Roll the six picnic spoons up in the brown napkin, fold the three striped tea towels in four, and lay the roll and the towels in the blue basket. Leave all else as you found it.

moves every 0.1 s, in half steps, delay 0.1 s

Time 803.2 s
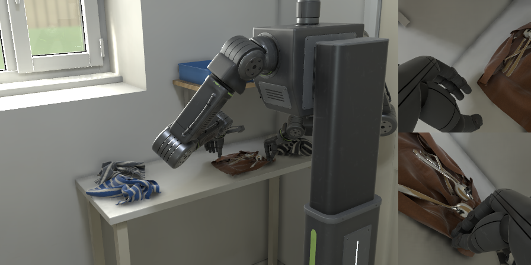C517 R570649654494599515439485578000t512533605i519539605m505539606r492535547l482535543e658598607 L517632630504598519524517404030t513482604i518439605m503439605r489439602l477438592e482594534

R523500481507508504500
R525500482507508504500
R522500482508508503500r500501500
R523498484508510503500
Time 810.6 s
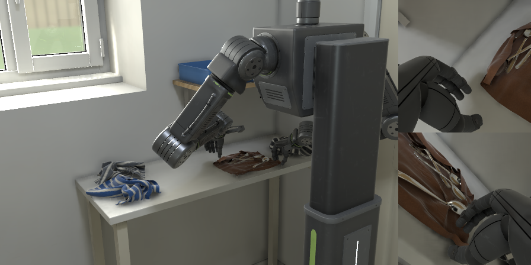C517 R578649649491597524449474582025t513521604i520557605m506558605r492533555l482533550e663597591 L517633631504598519524517404030t513482604i518439605m503439605r489439602l477438592e482594534

R477460528490498504500t500494500i500506500m500506500e496498556
R469464532489498503500
R466474537490498498500i500503500
R465480539490498495500
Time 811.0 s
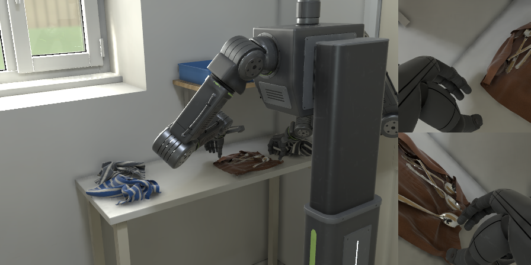C517 R575644652489597519448478583036t513515604i520563605m506564605r492533555l482533550e662597599 L517633631504598519524517404030t513482604i518439605m503439605r489439602l477438592e482594534

R474488528
hold
hold
hold
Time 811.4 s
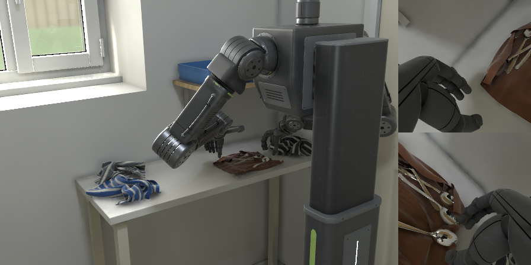C517 R570641658491598515447483583038t513514604i520565605m506565605r492533555l482533550e657599606 L516633631504598519524517404030t513482604i518439605m503439605r489439602l477438592e482594534

R501498499
hold
hold
hold
hold
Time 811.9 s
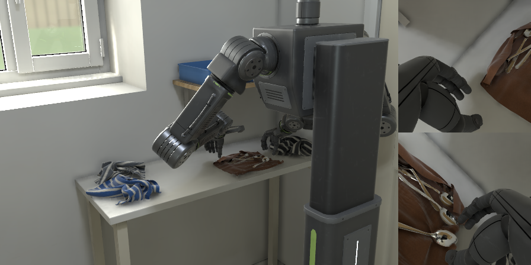C517 R570641658491598515447482583038t513514604i520565605m506565605r492533555l482533550e657599606 L517633631504598519524517404030t513482604i518439605m503439605r489439602l477438592e482594534

hold
hold
hold
R500500500499500499500t500501500i500499500m500499500
R497504503496498498500
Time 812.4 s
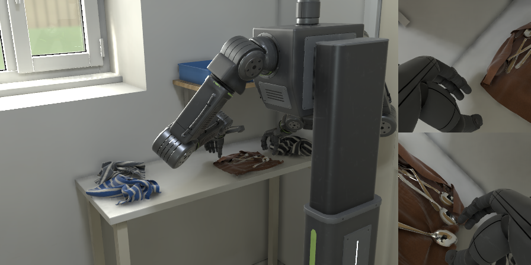C517 R570641658491598515447482583038t513514604i520565605m506565605r492533555l482533550e657599606 L517633631504598519524517404030t513482604i518439605m503439605r489439602l477438592e482594534

R496508504494498497500
R494510505494496497500i500499500
R494510505494496497500
R494508505494496497500t500501500i500498500m500498500
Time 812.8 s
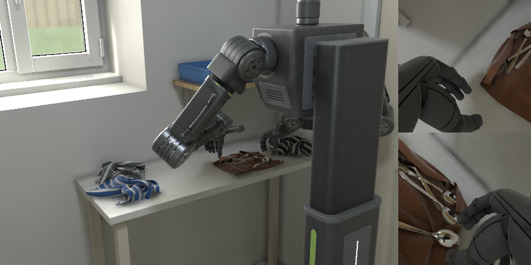C517 R569643659492599512446486583036t513515604i520563605m506564605r492533555l482533550e656599608 L517633631504598519524517404030t513482604i518439605m503439605r489439602l477438592e482594534

R494510505494496497500t500505500
R494510505494496497500t500501500i500499500m500499500
R494510505494496497500
R496512504494496497500
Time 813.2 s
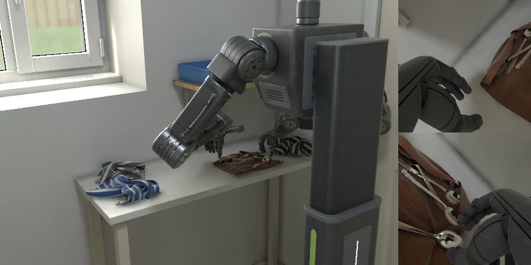C517 R568645660494599508443490582032t513517604i520562605m506562605r492533555l482533550e655599611 L517632631504598519524517404030t513482604i518439605m503439605r489439602l477438592e482594534

R496512504496496496500
R496512501
R497512500
R497512500
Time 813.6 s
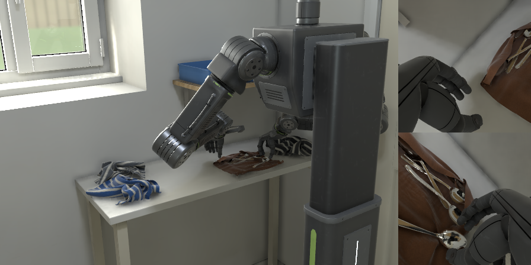C517 R567647660496600506442493581033t513516604i520562605m506562605r492533555l482533550e653599612 L517633631504598519524517404030t513482604i518439605m503439605r489439602l477438592e482594534

R500512500
R500512500
R501510499
hold
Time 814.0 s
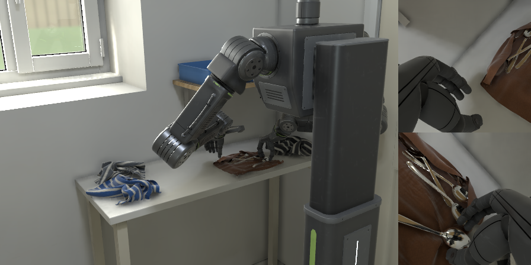C517 R567649661496600506442493581033t513516604i520562605m506562605r492533555l482533550e653599612 L517632631504598519524517404030t513482604i518439605m503439605r489439602l477438592e482594534

hold
hold
hold
hold
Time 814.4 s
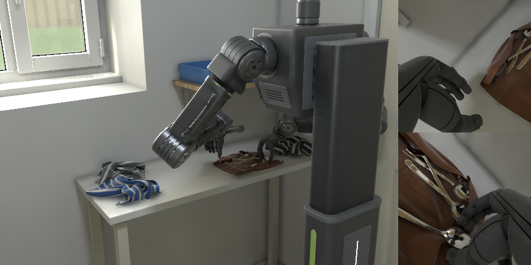C517 R567650661496600506442493581033t513516604i520562605m506562605r492533555l482533550e652600612 L517633630504598519524517404030t513482604i518439605m503439605r489439602l477438592e482594534

hold
hold
hold
hold
Rm499500500
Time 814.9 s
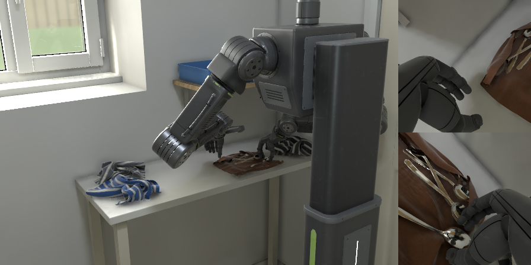C517 R567650661496600506442493581033t513516604i520562605m506562605r492533555l482533550e652600612 L517633631504598519524517404030t513482604i518439605m503439605r489439602l477438592e482594534

R500500500
hold
hold
hold
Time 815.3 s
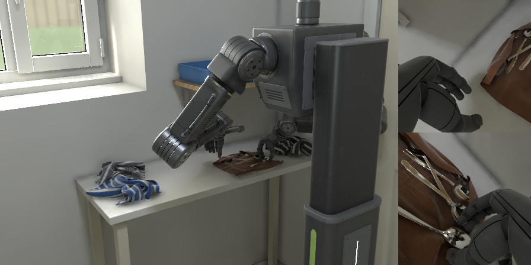C517 R567650661496600506442493581033t513516604i520562605m505562605r492533555l482533550e652600612 L517632630504598519524517404030t513482604i518439605m503439605r489439602l477438592e482594534

hold
Rm501500500
hold
hold
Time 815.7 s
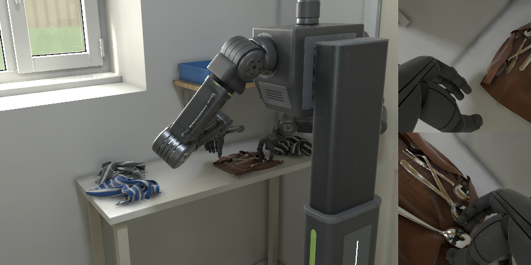C517 R567650661496600506442493581033t513516604i520562605m505562605r492533555l482533550e652600612 L517633631504598519524517404030t513482604i518439605m503439605r489439602l477438592e482594534

Rm500501500
hold
hold
R500502497
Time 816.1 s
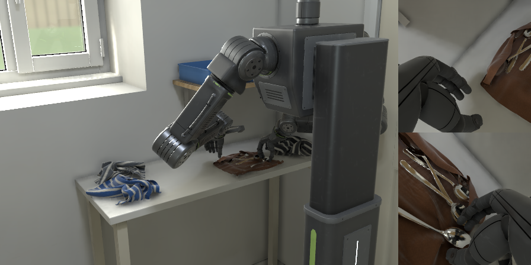C517 R567650661496600506442493581033t513516604i520562605m505562605r492533555l482533550e652600612 L517632631504598519524517404030t513482604i518439605m503439605r489439602l477438592e482594534

hold
R501504499
R500504500
hold
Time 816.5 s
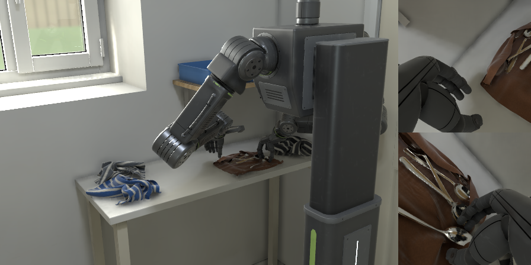C517 R567650661496600506442493581033t513516604i520562605m505562605r492533555l482533550e652600612 L517632630504598519524517404030t513482604i518439605m503439605r489439602l477438592e482594534

hold
Rm500500501
hold
hold
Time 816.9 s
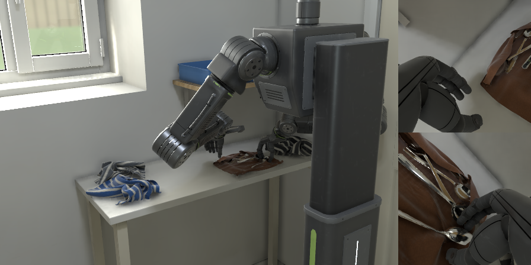C517 R567651661496600506442493581033t513516604i520562605m505562605r492533555l482533550e652600612 L517633630504598519524517404030t513482604i518439605m503439605r489439602l477438592e482594534

hold
Rt500502500i500498500m500498500
Rt501507499i500497499m500496499
Rt501513498i500493499m500493498r500500498l501500498
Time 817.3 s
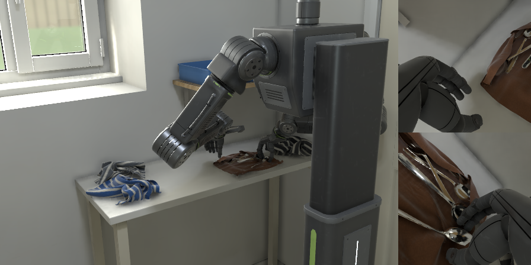C517 R567651661496600506442493581031t513517604i520561605m505561605r492533555l482533550e652600612 L517633631504598519524517404030t513482604i518439605m503439605r489439602l477438592e482594534

Rt501518496i499491498m500491497
Ri499492499m500492498r500500497
Rt501511497i499494499m500493499l501500498
R501500499i500495499r500500498
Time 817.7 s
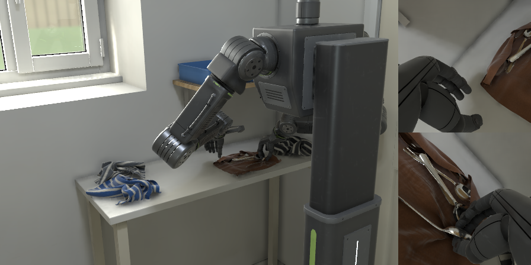C517 R567651661496600506442493581007t514533601i519553604m505553603r492533553l483533548e652600612 L517633631504598519524517404030t513482604i518439605m503439605r489439602l477438592e482594534

Rt500504499m500496499r500500498l500500498
Rt500503499i500496499m500496499r500500498l500500498
Ri500496499r500500498
Rt500504499i499496499m499496499r500500498l500500498
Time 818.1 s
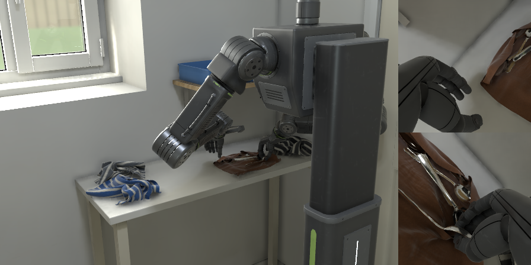C517 R567651661496600506442493581003t514535601i519551604m505550603r492533551l482533546e652600612 L517633630504598519524517404030t513482604i518439605m503439605r489439602l477438592e482594534

Rt500506498i499494499m499496499r500501498l500501498
R500500497t501507498m500496499
Rt501507498i499494499m500495499
Rt501508497r500501499l500501499
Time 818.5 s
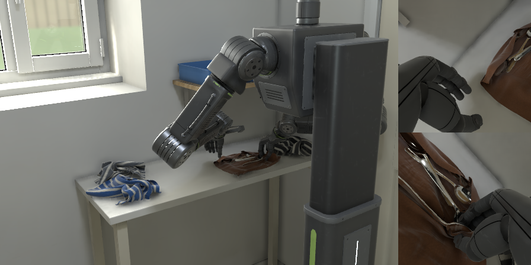C517 R567651661496600506442493581001t514536601i519549604m505548603r492534548l482534544e652600612 L517633630504598519524517404030t513482604i518439605m503439605r489439602l477438592e482594534

Ri499493498m500494498
Rt501509497
Rr499501499l500501500
Rm499494498
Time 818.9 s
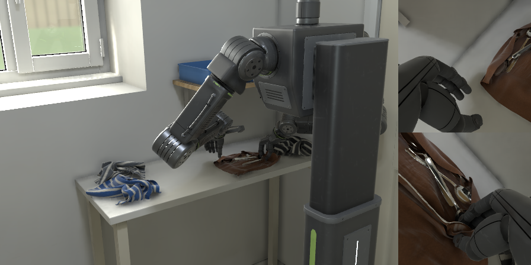C517 R567651661496600506442493581000t514536602i519549605m506548604r492535548l482534543e652600612 L517633631504598519524517404030t513482604i518439605m503439605r489439602l477438592e482594534

Ri499492497m499493497
Rt500510496r500501500
hold
hold
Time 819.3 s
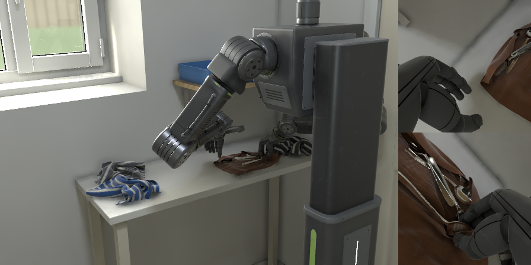C517 R567651661496600506442493581000t514536602i519549605m505548604r491536547l482535543e652600612 L517633630504598519524517404030t513482604i518439605m503439605r489439602l477438592e482594534

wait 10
R500494500
R499488499
R499482499500498503500
R497480497
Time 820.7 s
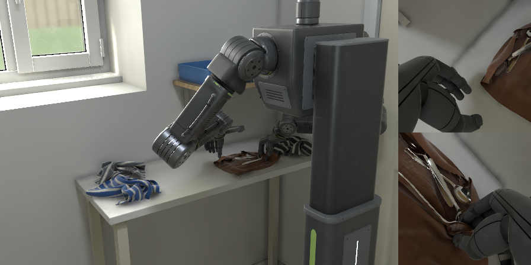C517 R566650661496600506442493581000t514536602i519549605m505548604r491536547l482535543e652600612 L517633631504598519524517404030t513482604i518439605m503439605r489439602l477438592e482594534

R500480497
R499480496
R500486497
hold
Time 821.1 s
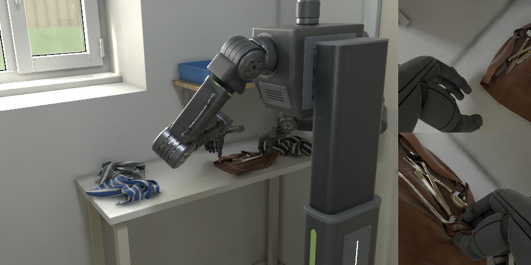C517 R566647660495600505441493580000t514536602i519549605m505548604r491536547l482535543e653599613 L517632631504598519524517404030t513482604i518439605m503439605r489439602l477438592e482594534

hold
hold
hold
hold
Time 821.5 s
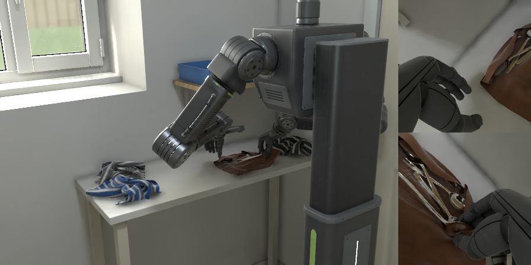C517 R566646660495600505441493580000t514536602i519549605m505548604r491536547l482535543e653599613 L517633631504598519524517404030t513482604i518439605m503439605r489439602l477438592e482594534

hold
hold
hold
hold
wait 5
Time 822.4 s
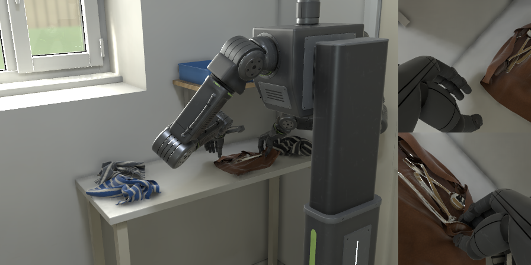C517 R566646660495600505441493580000t514536602i519549605m505548604r491536547l482535543e653599613 L517633631504598519524517404030t513482604i518439605m503439605r489439602l477438592e482594534

hold
hold
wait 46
L519502512503494486500r500501500e510508510
L540508525506488475500t500495500i500502500m500501500r500502500l500501500e528520518
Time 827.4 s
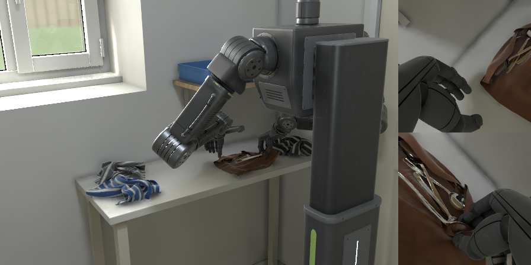C517 R566646660495600505441493580000t514536602i519549605m505548604r491536547l482535543e653599613 L517633631504598519524517404030t513482604i518439605m503439605r489439602l477438592e482594534

L556512536507482466500t500498500m500502500
L560514537507482463500t500495499i500503500m500501500
L558516536508482465500t500501500i500501500m500501500l500501500
L556518536508482465500
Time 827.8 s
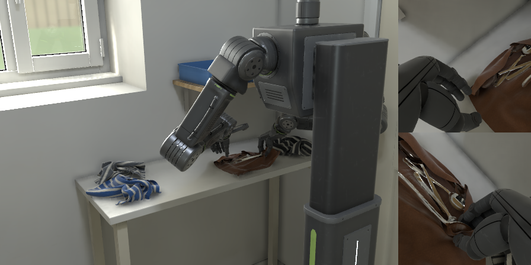C517 R566646660495600505441493580000t514536602i519549605m505548604r491536547l482535543e653599613 L525634636519596523535515408025t513479604i518441605m503441605r489441602l477438592e488598537

L551522534509482466500
L550524533508484468500
L546526528509486472500
L540526525506488478500
